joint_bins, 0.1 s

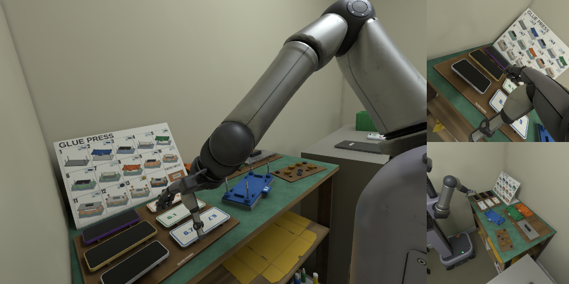R joints 152 7 56 125 -97 -38 118, 388 122 127, 3 23 -97, 99 15 7, 81, tips 13 -26 94, 18 104 94, 3 105 95, -11 106 93. Torso joints 626. Base. Camera 72 259 366, 77 -59 -24, -63 -77 -10

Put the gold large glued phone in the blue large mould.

128 128 128 128 128 128 128 255 128 128 128 128 128 128 128 128 128 128 128 128 128 124 140 128
